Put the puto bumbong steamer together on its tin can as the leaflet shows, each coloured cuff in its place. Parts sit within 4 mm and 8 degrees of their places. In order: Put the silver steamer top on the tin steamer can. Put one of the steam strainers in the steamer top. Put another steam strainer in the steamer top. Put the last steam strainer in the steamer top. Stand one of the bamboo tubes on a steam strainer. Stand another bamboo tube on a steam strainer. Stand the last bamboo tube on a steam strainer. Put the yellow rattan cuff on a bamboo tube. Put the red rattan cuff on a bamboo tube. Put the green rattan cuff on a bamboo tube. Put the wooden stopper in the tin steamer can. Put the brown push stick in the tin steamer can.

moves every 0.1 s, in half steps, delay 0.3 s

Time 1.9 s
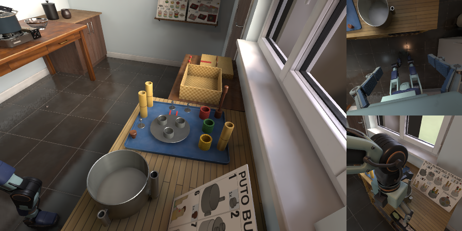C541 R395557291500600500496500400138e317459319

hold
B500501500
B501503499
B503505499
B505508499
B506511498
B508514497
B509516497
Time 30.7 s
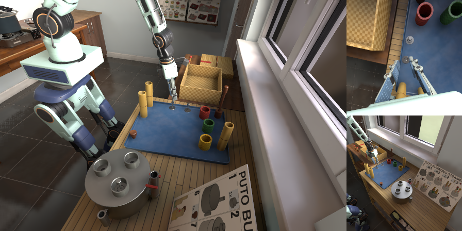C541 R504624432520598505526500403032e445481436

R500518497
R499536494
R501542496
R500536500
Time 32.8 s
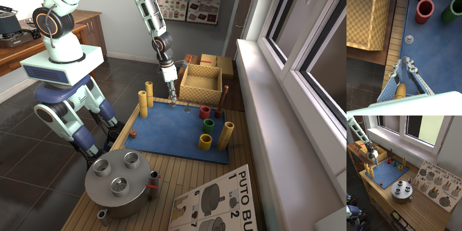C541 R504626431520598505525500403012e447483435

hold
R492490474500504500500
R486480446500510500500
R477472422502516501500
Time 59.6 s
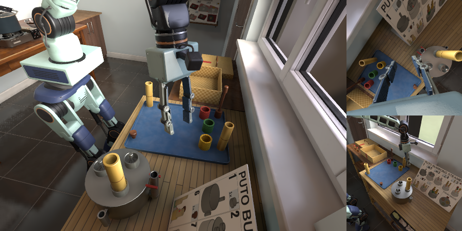C541 R507576331514598485426500432053e444487409

R588526562496474492500
R588524560496474492500
R587526561496476492500
R587526561498478493500
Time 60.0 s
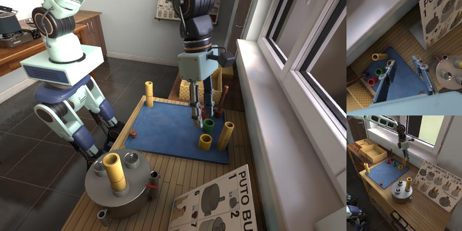C541 R527582344523596484442500418053e449490413

R583528559496482495500
R580534556496484495500
R563538546499490494500
R538540526501494496500
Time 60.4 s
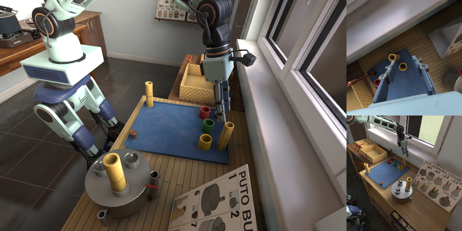C541 R546587357529595486457500410053e455497416

R517540511
R506536502
R500528500
R501514498
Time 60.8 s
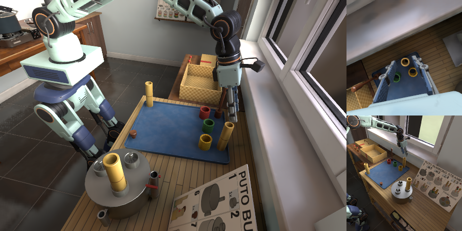C541 R557596365532594488464500407053e462507417

R500504500
hold
hold
hold
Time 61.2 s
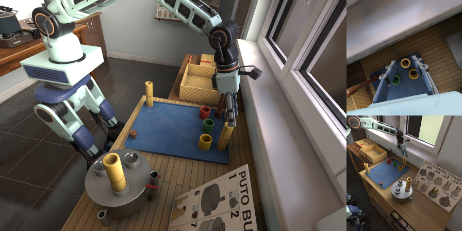C541 R558601365533594488464500407053e463509416

R500518500
R498536499499500502500
R498546499
R500544500
R500540500
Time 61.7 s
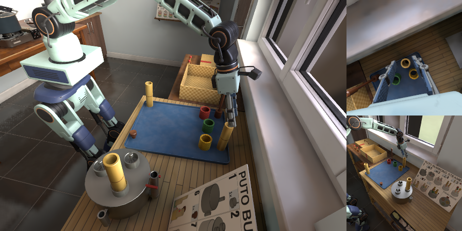C541 R558602365533594488464500407053e463510416

R500534500
R500518500
hold
hold
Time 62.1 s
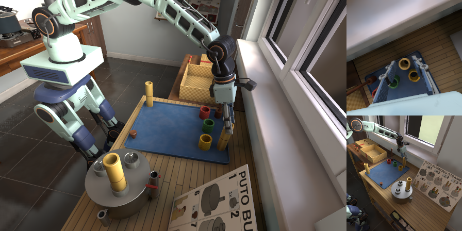C541 R558611365532594487464500407053e465514416

R500500500500500500460
R500500500500500500460
R500500500500500500460
R500500500500500500460
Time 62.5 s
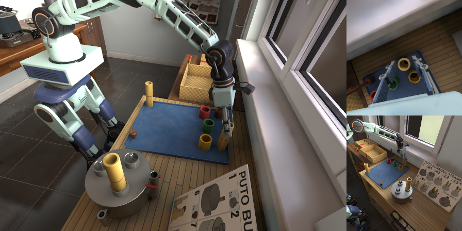C541 R558614365532594487464500407053e465515416

R500500500500500500465
hold
R500496500e499498504
R500476500e495488506
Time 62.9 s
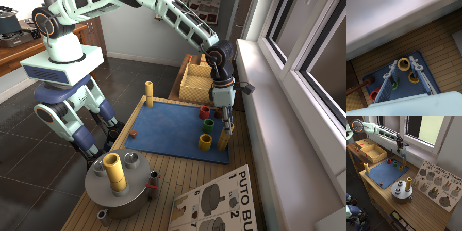C541 R558614365532594487464500407034e465515416

R500452500e493478510
R500438500
R499442502
R500466500
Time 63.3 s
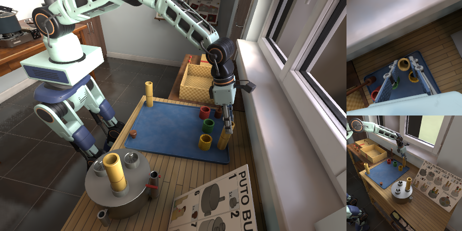C541 R558610365532594487464500407034e465514416

R501486498
hold
hold
R485480493
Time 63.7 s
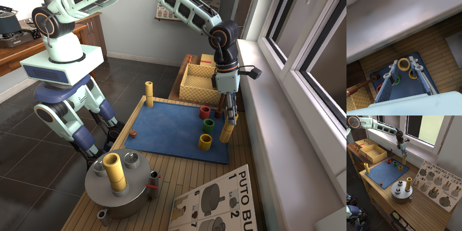C541 R558600365532594487464500407034e463509417

R465460486500502500500
R441446472500504500500
R422448463500506500500
R412452458500508500500
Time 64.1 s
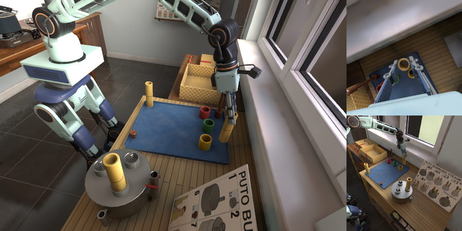C541 R556598364532594487463500407034e463508417

R407456457502510501500
R406460456500510503500
R408462455500510503500
R407464457502512501500
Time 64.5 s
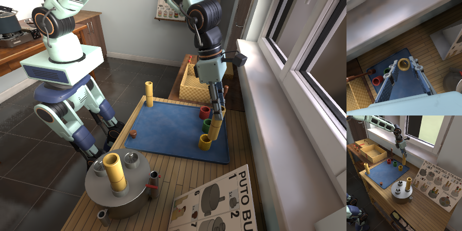C541 R538587357533593485459500409034e453493418

R406466456500514500500
R406466456499514502500e455464503
R407466457500512503500e458470503
R408470455502512501500
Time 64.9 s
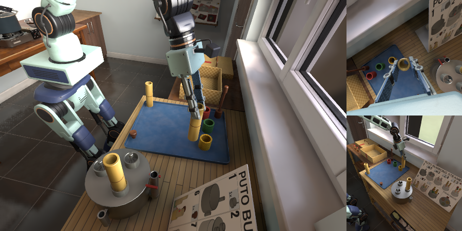C541 R518579348531593483451500413034e441481417

R407472454500512500500
R402472453500510500500
R404476454499510502500
R408486455500510503500
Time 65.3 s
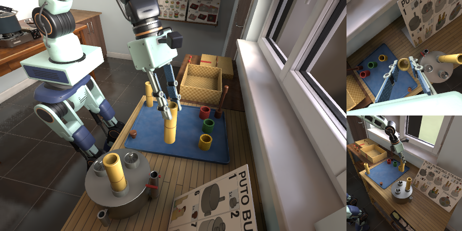C541 R497572338529593480443500418034e430473417

R421496462502506501500
R445514473500504500500
R470530487
R491538496
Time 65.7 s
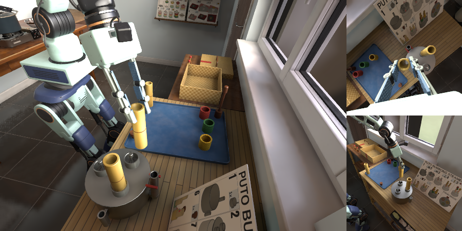C541 R477568329528594478438500422034e420468415

R500534500
R500522500
hold
hold
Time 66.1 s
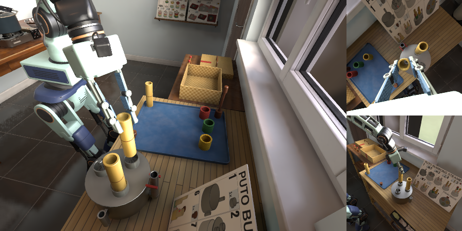C541 R471574326528593478437500423034e419468413

R500500500
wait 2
R502508501
R504516501
R503520500
R502518501502500501500
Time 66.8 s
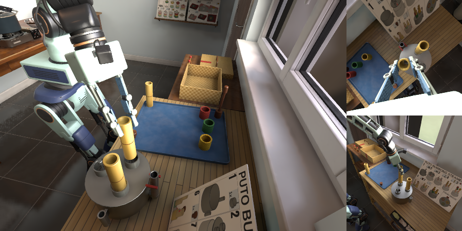C541 R471576326528593478437500423034e419469412

R500520500
R500524500
R500526500
R500522500
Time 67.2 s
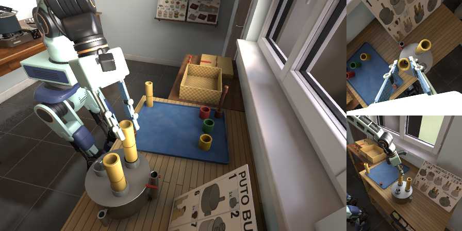C541 R472580327527594478437500423034e421470410

R499514502
hold
hold
R500502500500500500514
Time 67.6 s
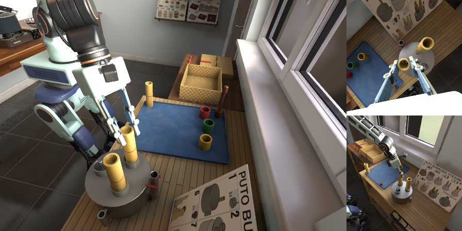C541 R472585327527594478437500423034e423471408

hold
hold
hold
R500484500
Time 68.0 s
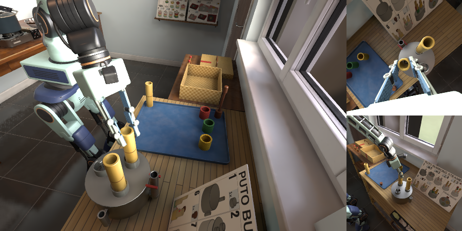C541 R472586327527594478437500423035e422471408

R500458500
R500434510
R501418526499498502500
R501428551500494503500
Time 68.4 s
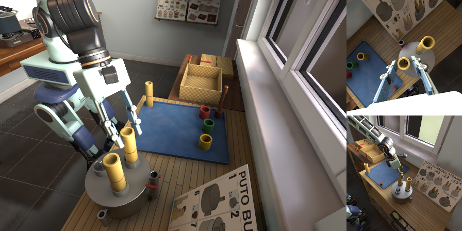C541 R472585327527594478437500423048e422471409

R502456580502490504500
R502488600504488505500
R501512607505486506500
R501524607505482506505
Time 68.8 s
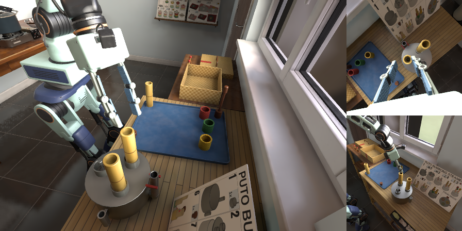C541 R472570332527594478438500421048e416466417

R503528605505480506500
R501526607507480508500
R500526608506478509500
R500528606506478509500
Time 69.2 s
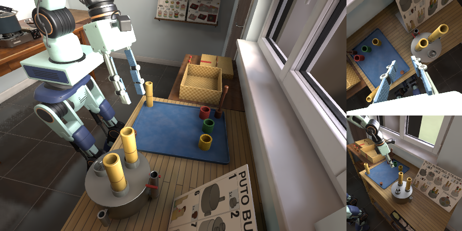C541 R472571355526595483447499415049e407461426

R499528607506478509500
R500526606504478508500
R500528606504478508500
R501528607504480508500
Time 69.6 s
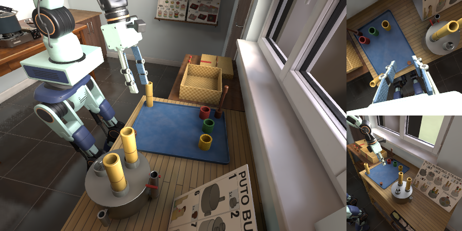C541 R473577378522597490461499408053e401459430

R501526604504480508500
R500526606504482508500
R500528606502484507500
R503530605502484507500
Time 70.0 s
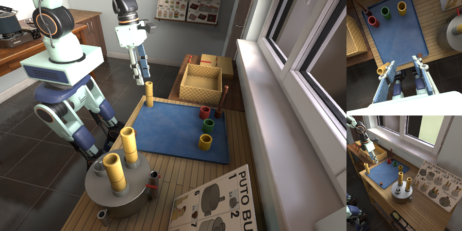C541 R473583401517598495477499403053e399459434

R502534600504486505500
R501538578502490504500
R501542548e533508523
R501542521
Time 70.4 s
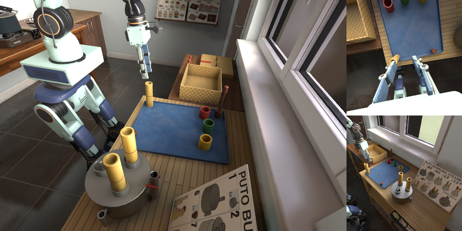C541 R473588423512599498489499401053e402459437

R500538507
R500528500
R500514500
hold
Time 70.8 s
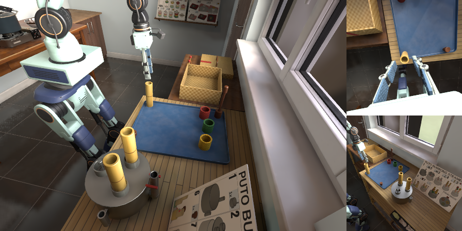C541 R474597435510599499494499400053e410461441

hold
hold
hold
R500518500
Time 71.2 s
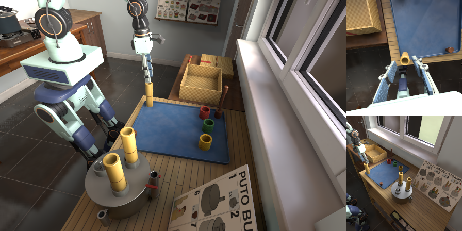C541 R474601435510599499494500400053e413462442

R500536497501498498500
R500546497
R500544500
R500540500
R500532500
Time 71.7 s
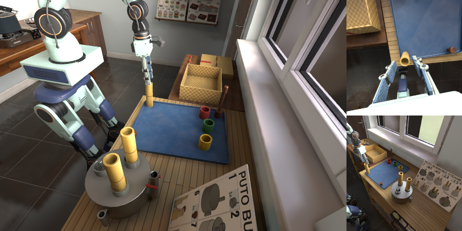C541 R473605435511599500494500400053e416464442

R500518500
hold
hold
R500498500500500500460
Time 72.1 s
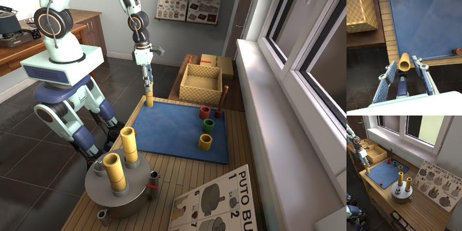C541 R474613435511599500495500400053e424467441

R500500500500500500460
R500500500500500500460
R500500500500500500460
hold
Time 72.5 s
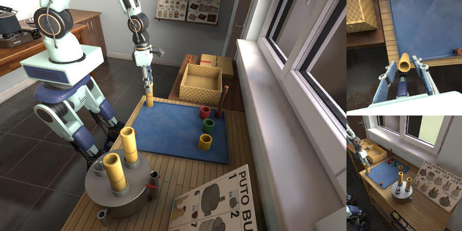C541 R473614435511599500495500400051e425467441

hold
R500496500
R500474500
R500452500
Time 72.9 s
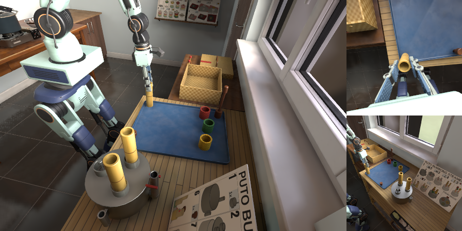C541 R473614435511599500495500400035e425467441

R498440499
R500444500
R500464500
hold
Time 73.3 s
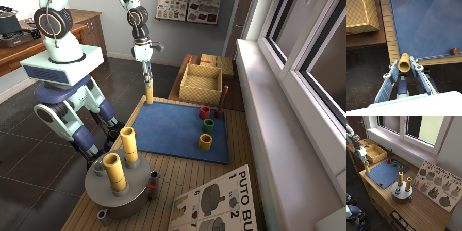C541 R473607435511599500495500400035e420465442

hold
hold
R497492475500504500500
R491482446500508500500
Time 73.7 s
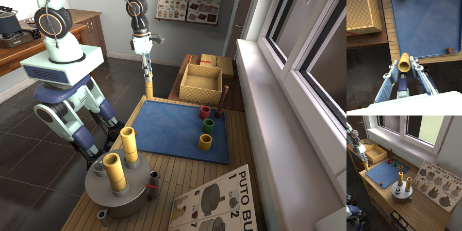C541 R473601435511599500495500400035e412462441

R485474421500514500500
R483470407500520500500
R481468400500524500500
R480466397499526502500
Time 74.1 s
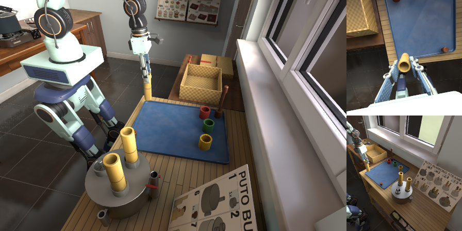C541 R472599427511599500490501400035e411462439

R482466398499528502500
R482468398497530500500
R482468398497532500500
R482468398499532502500
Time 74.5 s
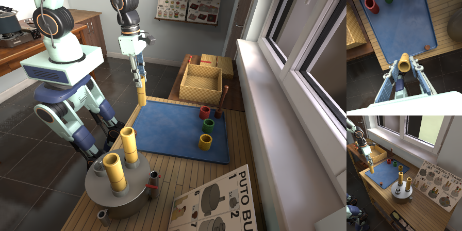C541 R468591406511599498473501404035e405460434

R482468398499534502500
R484468399497534500500
R482468401498534499500
R484470399498534499500
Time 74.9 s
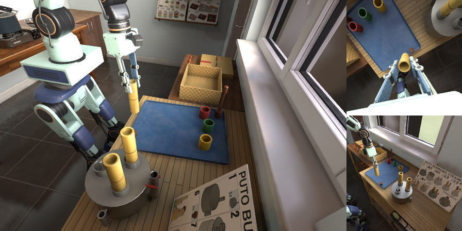C541 R464584384509599496451501413035e404460431

R484470399497532500500e535512481
R482470401497532500500
R484472399498530499500
R482474398498528499500
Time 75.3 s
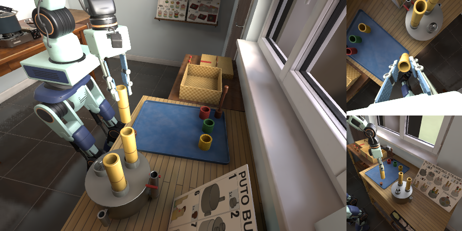C541 R460578362508599493430501429035e407461427

R482476395497528500500
R481480400497524500500
R482486405498520499500
R484496415498516499500
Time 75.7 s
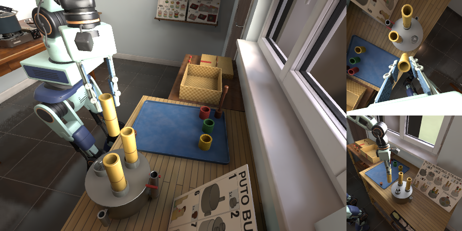C541 R456571340507599491416501446035e416465420

R489514442498510499500
R496530472
R500534493497502500500
R500532500
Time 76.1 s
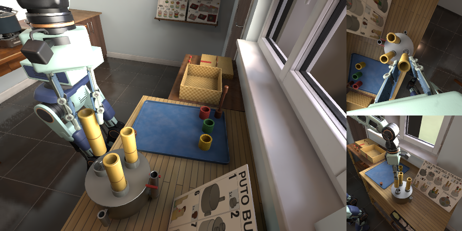C541 R452569321505599490409501459035e423472408

R500520500500500500500
hold
R500502500
hold
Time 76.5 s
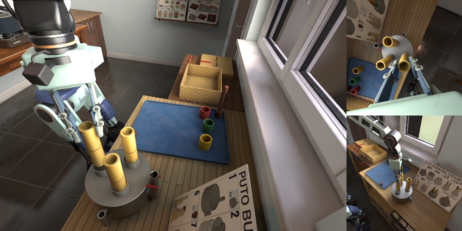C541 R452576319505599489408500460035e425474405

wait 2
R500508500
R500516500
R500518500
R500518500
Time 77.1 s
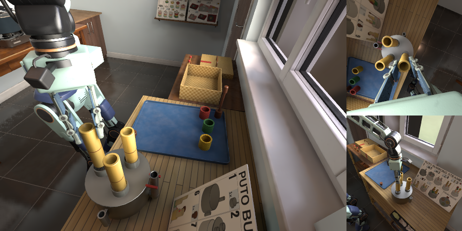C541 R452577319505599490408501460035e426475404

R500522500
R500526500
R500526500
R500522500
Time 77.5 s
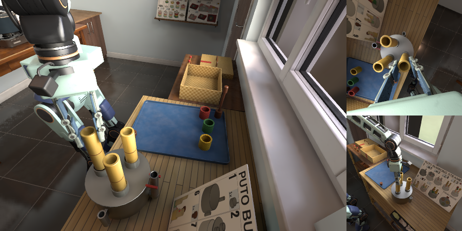C541 R452581319505599490408501460035e426476403

R500512500
hold
hold
R502502501503500500513
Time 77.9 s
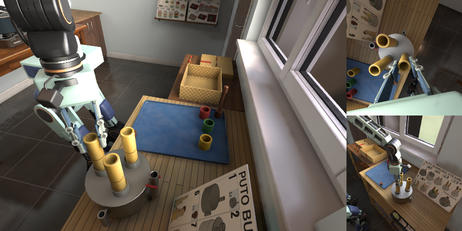C541 R452586319505599490408501460035e428477402

hold
R500500500500500500500
hold
R500484500
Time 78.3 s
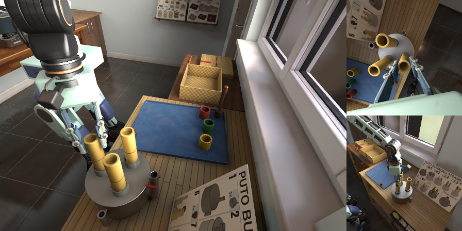C541 R452587319505599490408501460038e428477401

R503460500
R508432503500498500500
R514412511
R531410519500496500500
